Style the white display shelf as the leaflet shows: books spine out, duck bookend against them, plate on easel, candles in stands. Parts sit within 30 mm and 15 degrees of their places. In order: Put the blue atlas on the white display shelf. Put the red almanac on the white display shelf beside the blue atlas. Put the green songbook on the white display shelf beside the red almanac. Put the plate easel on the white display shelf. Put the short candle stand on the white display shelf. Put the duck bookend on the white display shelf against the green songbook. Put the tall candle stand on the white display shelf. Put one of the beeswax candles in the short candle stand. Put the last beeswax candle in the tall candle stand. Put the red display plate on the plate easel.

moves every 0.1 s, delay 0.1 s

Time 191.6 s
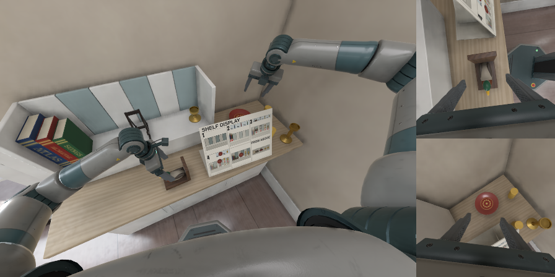C553 R561608409501590544594514468084e625538325 L452656325522597510540500408115e367613277

R498498498 L498500499
hold
hold
R499499499
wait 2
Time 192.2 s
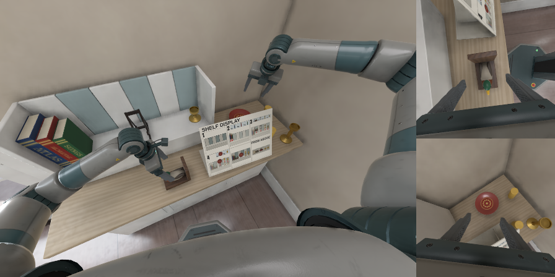C553 R561608409501590544594514468084e625538325 L451656325522597510540500408115e366613276

L501504499
L502510500
L505522501
L507531503
L509539503
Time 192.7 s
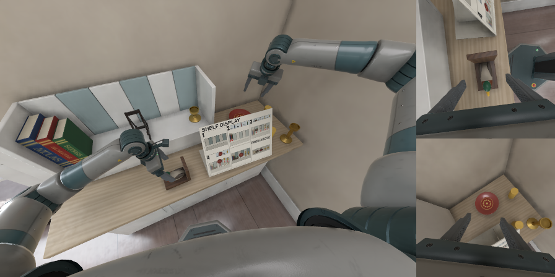C553 R561608409501590544594514468084e625538325 L452659325522597510540500408115e367614276

L510543503
L511545504
L511546503
L510543503
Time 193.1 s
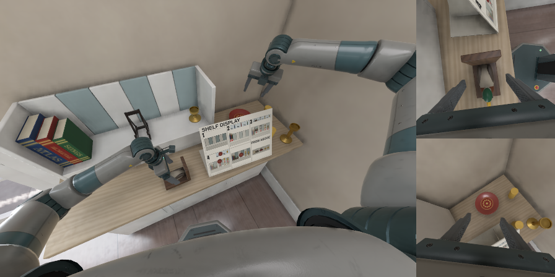C553 R561608409501590544594514468084e625538325 L455672326522597509540500408115e371620273

L509539503
L507530503501500499500
L505522501501500499460
L503512500501500499460
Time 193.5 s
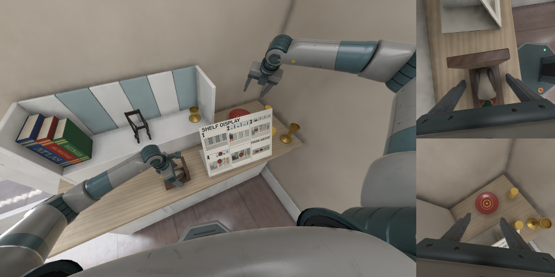C553 R561608409501590544594514468084e625538325 L458686328522597509540500408115e375625271

L501505499500500500460
L500502499500500500490
L500501499500500500490
L500497499500500500490
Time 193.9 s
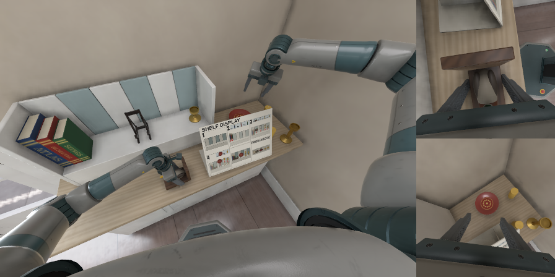C553 R561608409501590544594514468084e625538325 L459688328522597510539500408090e376626271

L500490499
L500475499
L500459499
L496444500500496500500
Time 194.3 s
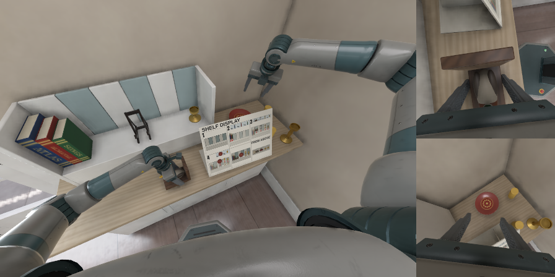C553 R561608409501590544594514468084e625538324 L459685328522597509540500408090e375625271

L492435501500491500500
L487432503500483500500
L483434505500476500500
L479442506500471500500
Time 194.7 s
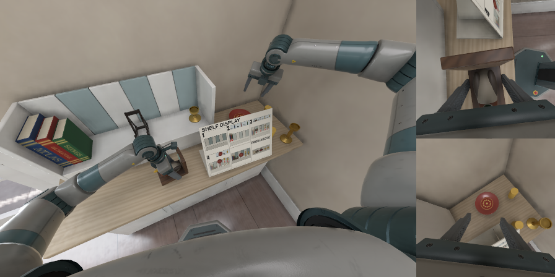C553 R561608409501590544594514468084e625538325 L457665329521597512550500413090e373620275

L477451506500468500500
L474460508500467500500e489482508
L471466508500466500500e482473509
L468472510500466500500e478468508
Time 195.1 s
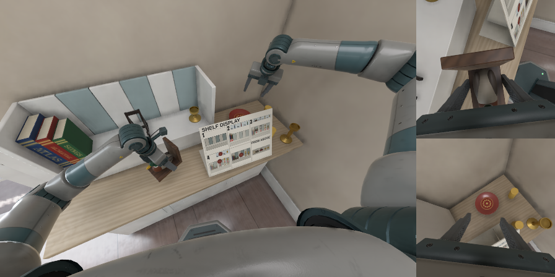C553 R561608409501590544594514468084e625538325 L449651331516597518577500436090e371616278

L465476509500466500500e480473504
L464479510500466500500e479473502
L462482510500466500500e481475501
L462484510501466500500e480471501
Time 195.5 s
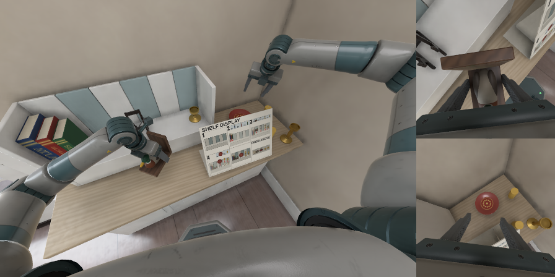C553 R561608409501590544594514468084e625538324 L438644335508597523595499470090e364607280

L461486510500467501500e483475500
L461487510500467501500e485477499
L461488510500467500500e486476499
L460489509501466501500e487479498
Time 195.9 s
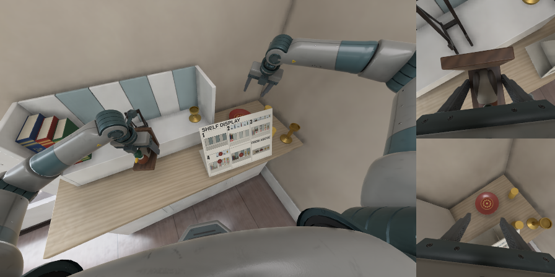C553 R561608409501590544594514468084e625538324 L426640339499597524600500507090e358599280

L461490509501466501500e488478500
L460490509500466501500e489479500
L461491509500466500500e491482500
L461492509500467500500e490479500
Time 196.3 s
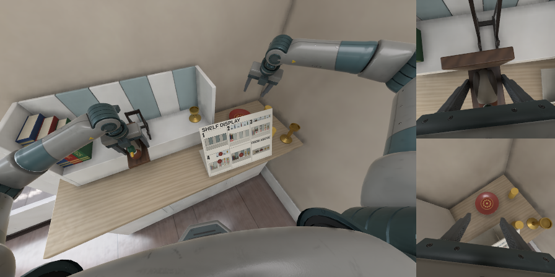C553 R561608409502590544594514468084e625538324 L413638343489597522590500545090e354592279

L461493508501467500500e492481500
L461493508501467500500e493481501
L461493508500466500500e493481501
L461494508500466500500e496484503
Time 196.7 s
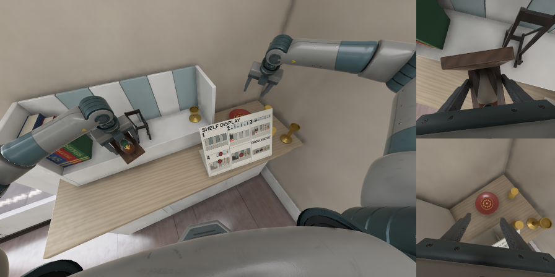C553 R561608409502590544594514468084e625538324 L401637346482597516567500575090e351585278

L462494509500466501500e497486504
L462496509500466501500e498486505
L462496509500466501500e498486505
L462498508500466501500e500491505
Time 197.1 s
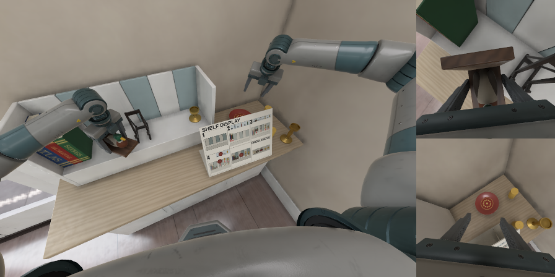C553 R561608409502590544594514468084e625538324 L388636349478597508533500594090e349581279

L462498509501467500500e501496504
L461501510501467501500e503499506
L458504512501467501500
L457510513500470501500
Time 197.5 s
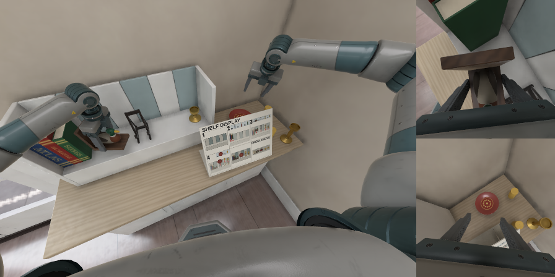C553 R561608409502590544594514468084e626538324 L375637353476597499496500600090e349578279

L457516515500473500500
L464523514500480501500
L472527513501486501500
L483525510501492501500
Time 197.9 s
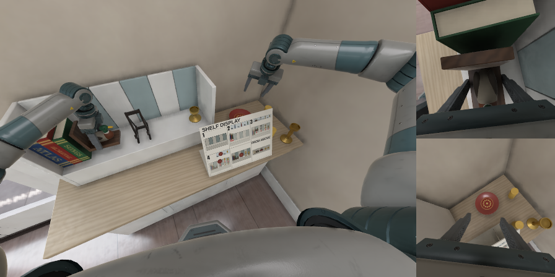C553 R561608409502590544594514468084e626538324 L362644358478597491467501594090e351579282

L491519506
L497511503
hold
hold
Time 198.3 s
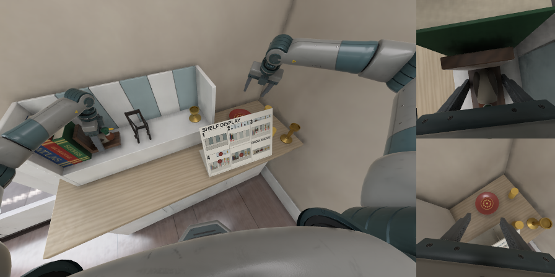C553 R561608409502590544594514468084e626538324 L358651361478597491462500592090e353582283

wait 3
L502496499
L503495499
hold
hold
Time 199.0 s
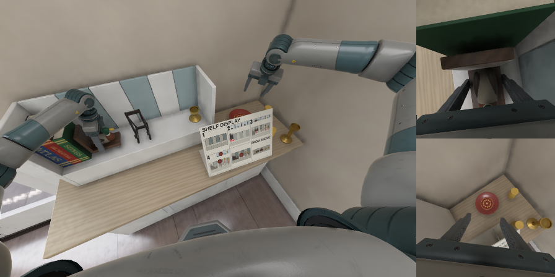C553 R561608409502590544594514468084e626538324 L359651361478597491462500593090e354583283

hold
hold
R505500498 L498497497
R512502498 L494499496500499501500
R524506498 L491504494
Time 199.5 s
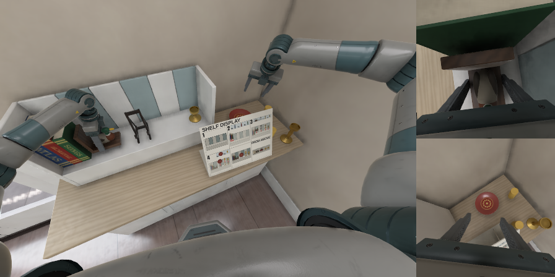C553 R562608408502590544594514468084e626538324 L359651361478597491462500593090e354583283

R535510497500501499500 L490508494
R548515497499504499500 L491508494
R558518496499506498504 L492506494
R564521496498508497500e521509480 L494503495
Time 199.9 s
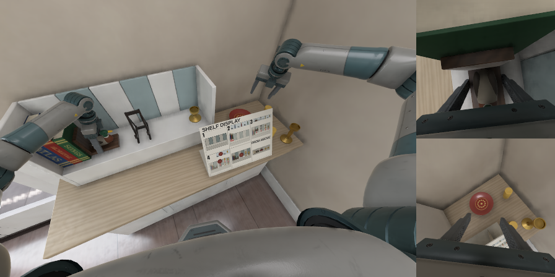C553 R573612408503590543593513466084e631540320 L355654359477597491462500592090e353583282

R566523494498508497503e519509481 L494502495
R564526491498509496500e518510481
R562529488498509496500e518512480 L494503496499500501522
R559532484498510496500e515513483
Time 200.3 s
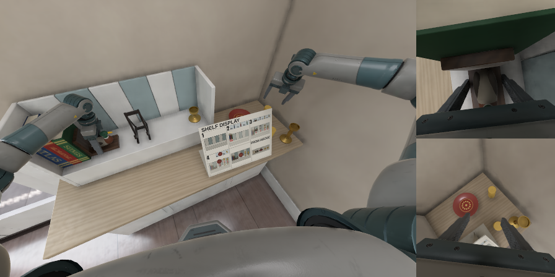C553 R593620406510591540590509457089e637544312 L354655359478597491461500592090e352584281

R556535482499510496500e514513483 L497501497
R554538480499510496500 L501495499
R554541478499509496503 L504487500
R551542477499509496500 L507473502
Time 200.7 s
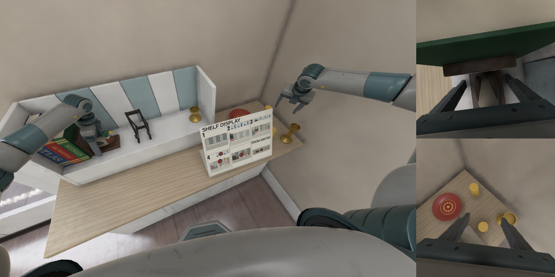C553 R612632401518591537585505447089e643548306 L353655359477597490461500592112e352584282

R548542476499508496500 L510460503
R541538477499506497500 L511448504501500500500
R534533479500504498500 L512440505504501500500
R525525484 L510434504509502500500
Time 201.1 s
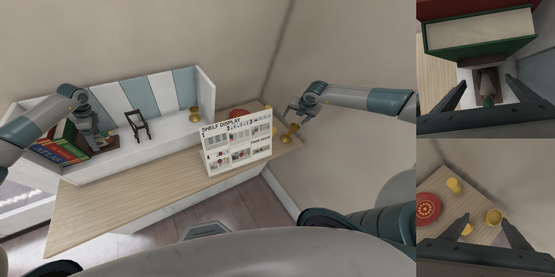C553 R627645393524591534580501441092e647552300 L356642360477597491462499592112e351580283

R517517488 L507430503515504500500
R509508493 L504427500520505500500
L502426499523505500500
L501426498523505500500e478474466
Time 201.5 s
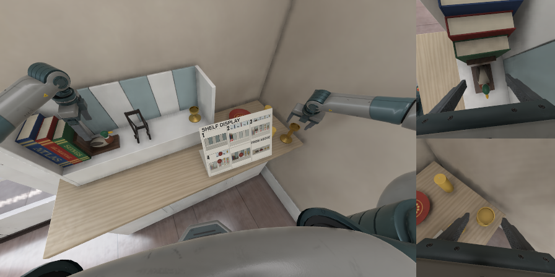C553 R632651389525591534580501440092e649555296 L359620361476597509466483592112e346572278

L501429498522505500500
L501436497518505500500
L501444497514504500500
L501458497508502500500
